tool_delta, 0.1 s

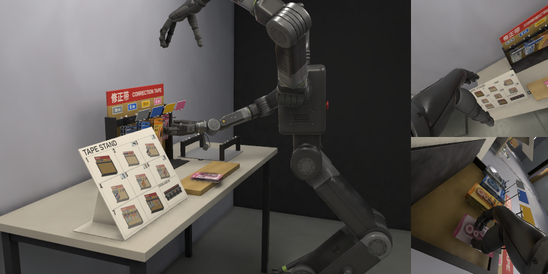R -188 374 2100, -91 -3 42, -42 -2 -91, 26, tips 15 22 124, 24 65 125, 7 62 125, -10 43 56, -22 42 51. L -74 -25 1453, 0 100 0, 97 0 -26, 96, tips 15 12 123, 21 -106 124, 4 -106 125, -13 -107 122, -28 -104 102. Base. Camera 542, 0 19 98, 100 1 0

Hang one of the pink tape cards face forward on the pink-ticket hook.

R502500500500500500486t500504499i500499499m500497499r500500500l500500500 L500500500 B500500500
